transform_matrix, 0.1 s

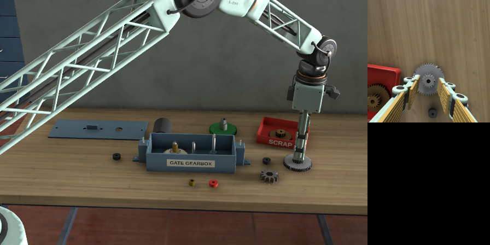R 551 -843 63, 0 1 -100, -97 26 0, 46. Base. Camera -731 -521 884, 87 3 -50, 4 -100 1
matrix: -0.258 -0.966 0.000 0.551 -0.966 0.258 0.007 -0.843 -0.007 0.002 -1.000 0.063; gripper: 0.046
base: 0.000 0.000 0.000

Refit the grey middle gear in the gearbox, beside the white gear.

matrix: -0.258 -0.966 0.002 0.551 -0.966 0.258 -0.001 -0.842 0.000 -0.002 -1.000 0.062
